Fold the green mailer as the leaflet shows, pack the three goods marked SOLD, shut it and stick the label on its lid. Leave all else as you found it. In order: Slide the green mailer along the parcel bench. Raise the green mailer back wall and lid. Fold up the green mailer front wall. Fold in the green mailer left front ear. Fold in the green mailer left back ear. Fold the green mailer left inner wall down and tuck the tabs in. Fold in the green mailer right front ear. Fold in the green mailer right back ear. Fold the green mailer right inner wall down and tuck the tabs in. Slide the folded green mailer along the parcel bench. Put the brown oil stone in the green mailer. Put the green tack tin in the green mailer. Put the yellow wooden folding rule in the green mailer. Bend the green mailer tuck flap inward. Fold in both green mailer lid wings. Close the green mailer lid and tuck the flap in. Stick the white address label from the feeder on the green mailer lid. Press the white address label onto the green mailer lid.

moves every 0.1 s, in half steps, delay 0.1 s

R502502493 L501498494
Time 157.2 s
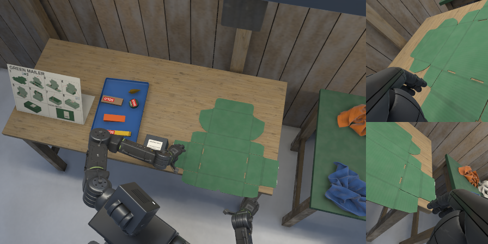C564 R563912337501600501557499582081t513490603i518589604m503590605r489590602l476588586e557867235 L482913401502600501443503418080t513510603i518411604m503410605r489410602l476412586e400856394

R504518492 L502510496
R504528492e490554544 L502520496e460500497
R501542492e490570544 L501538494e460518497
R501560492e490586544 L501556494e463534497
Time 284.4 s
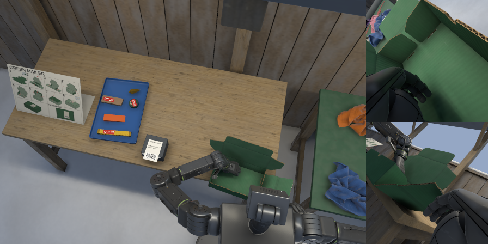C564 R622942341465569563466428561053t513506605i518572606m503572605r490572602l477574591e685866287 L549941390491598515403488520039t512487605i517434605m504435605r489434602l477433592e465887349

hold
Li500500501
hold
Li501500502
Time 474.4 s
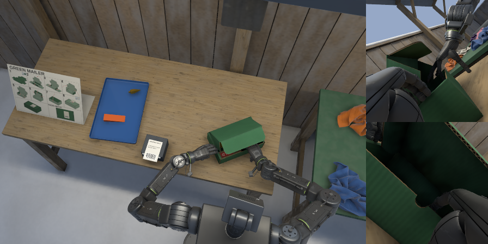C564 R574935416486593533465464586081t512489603i518568606m504626589r486619585l472593582e647883329 L526929410560574529430567475044t513489604i517432605m503432605r489432603l477430592e437910327

R486520478445496479500l499503498
R485514476451494481500e432420587
R483510477462494486500e436438572
R482506476476494491500l499502498
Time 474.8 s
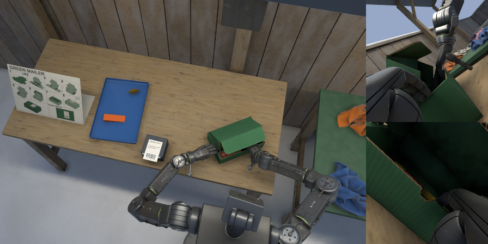C564 R575937415497600507463493593081t512489603i518568606m504626589r486619585l471595580e642868340 L526929410561574529430567475044t513489604i517432605m503432605r489432603l477430592e437910327

Rl499502498
Rl500502498
Rl499503497
Rl499503497
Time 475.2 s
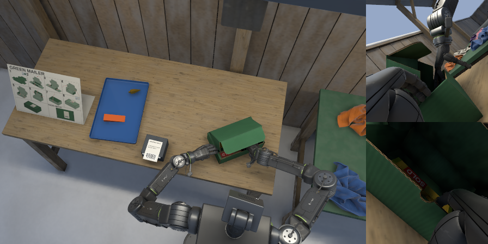C564 R575937415500600500463500593081t512489603i518568606m504626589r486619585l470599577e640863344 L526929410561574528430567475044t513489604i517432605m503432605r489432603l477430592e437910327

Rl499503497
Rl499503497
hold
R484508475l499502498
Rl499502498
hold
Rl500501498
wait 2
R484516475490492497500
R487522475486492495500
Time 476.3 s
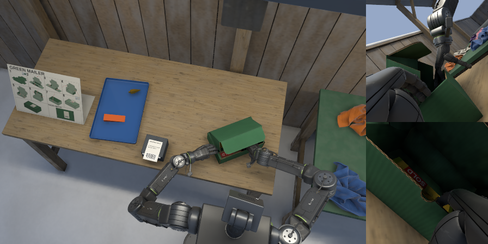C564 R575937415500600500463500593081t512489603i518568606m504626589r486619585l469602573e640863344 L526929410561574528430567475044t513489604i517432605m503432605r489432603l477430592e437910327

R487526475485492493500
R488524477489494495500
R489518478
R492512479494494499500
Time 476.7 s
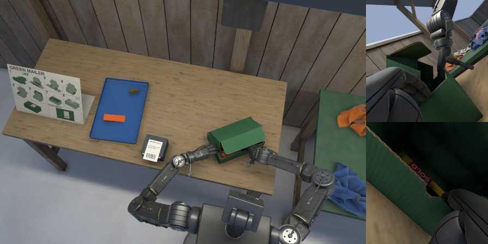C564 R576940415503600495462506592081t512489603i518568606m504626589r486619585l469602573e638862345 L526929410561574528430567475044t513489604i517432605m503432605r489432603l477430592e437910327

R495508479
R496506481
R497504482
R497504485
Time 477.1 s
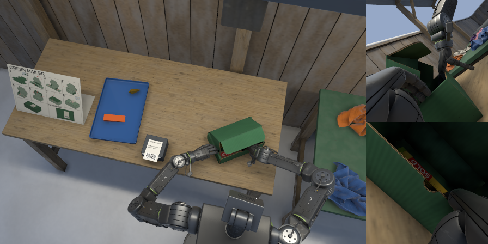C564 R578941415503600493462507592081t512489603i518568606m504626589r486619585l469602573e638862345 L526929410561574528430567475044t513489604i517432605m503432605r489432603l477430592e437910327

R495504486i500500499
R491504487
R486504488
R483504487l499502497
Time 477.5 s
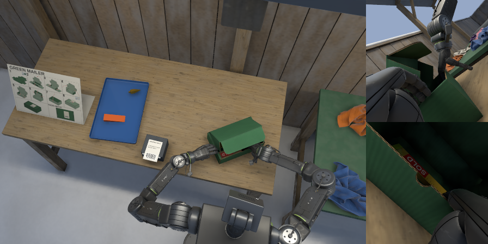C564 R580941417503600493462508592081t512489603i518567605m504626589r486619585l469603573e638862345 L526929410561574528430567475044t513489604i517432605m503432605r489432603l477430592e437910327

R481504484498496501500i499501501
Ri499500501
R477498472504496502500i499499501
R475492466510494503500
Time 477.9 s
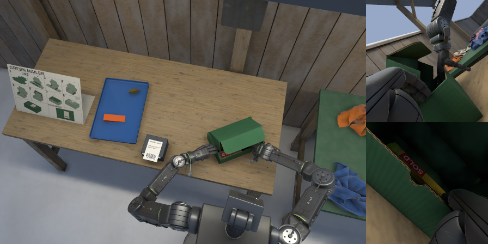C564 R581941419503600493462508592081t512489603i517568605m504626589r486619585l468603573e638862345 L526929410561574528430567475044t513489604i517432605m503432605r489432603l477430592e437910327

R474488462522492509500i501500500
R472486461536494518500e510546483
R469482468551494525500e516572468
R469482475561494525500e514598455
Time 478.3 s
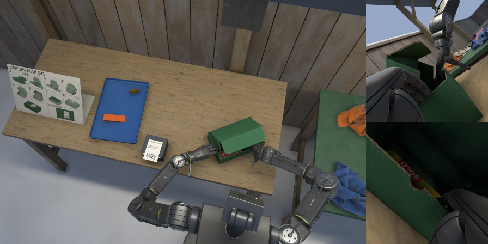C564 R580938418498600504463496593081t512489603i518567606m504626589r486619585l468603573e642865341 L526929410561574528430567475044t513489604i517432605m503432605r489432603l477430592e438910327

R472482479559496526500e502606456
R477480482556496526500
R483476483552496524500
R489476478550496520500
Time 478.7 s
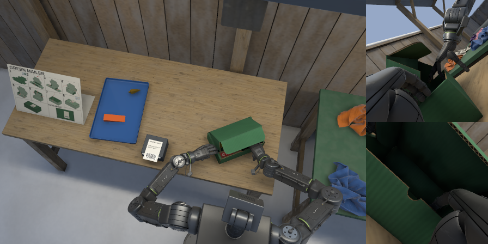C564 R578934418486592537465461585081t512489603i518567606m504626589r486619585l468603572e648880329 L526929410561574528430567475044t513489604i517432605m503432605r489432603l477430592e437910327

R496480471546498518500
R503484463542500516500
R509490451531500512500
R515496439520500507500
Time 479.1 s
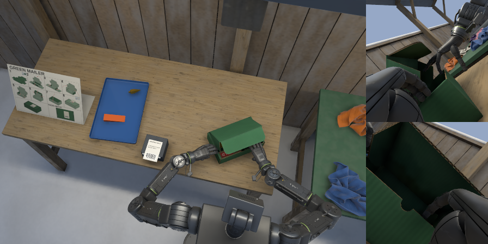C564 R577929415476577559471436571081t512489603i518567606m504626589r486619585l468603572e648895316 L526929410561574528430567475044t513489604i517432605m503432605r489432603l477430592e437910327

R520498429506500501500
R522496422493500498500
R522486419480500493500
R522474422469500488500
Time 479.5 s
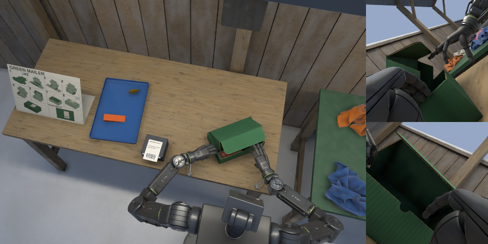C564 R580927405474572564472431567081t512489603i518567606m504626589r486619585l468604572e651898303 L526929410561574528430567475044t513489604i517432605m503432605r489432603l477430592e437910327

R519458431458500484500
R515444442450500480500e533380568
R506428461446498477500e516382585
R497418480445498476500e497390601
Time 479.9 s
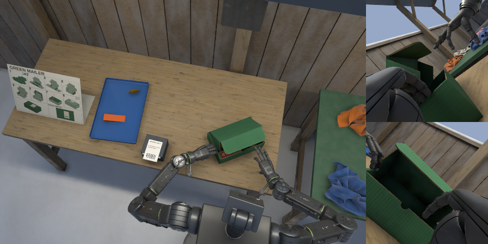C564 R584920394480585549469447579081t512489603i518567606m504626589r486619585l468604571e659882303 L526929410561574529430567475044t513489604i517432605m503432605r489432603l477430592e437910327

R481410501446496477500e477398621
R469410518449496478500
R462422530457496482500
R462438530466496488500
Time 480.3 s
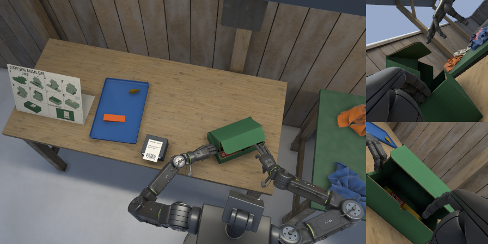C564 R583906393491597523464475590081t512489603i518567606m504626589r486619585l468604571e660865316 L526929410560574529430567475044t513489604i517432605m503432605r489432603l477430592e437910327

R470462520478496491500
R480482507489496495500 Lm501524494
hold
hold
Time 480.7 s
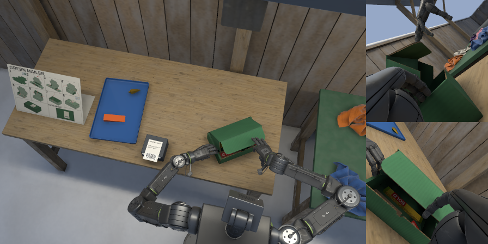C564 R580898398497600509462491592081t512489603i518567606m504626589r486619585l468604571e655857327 L526929410561574529430567475044t513489604i517432605m503432605r489432603l477430592e437910327

hold
hold
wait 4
R477480502490484507500t500510502m500460516r504466517l508484515
R461458518481470514500t500516502m500453516r504460517l509476519
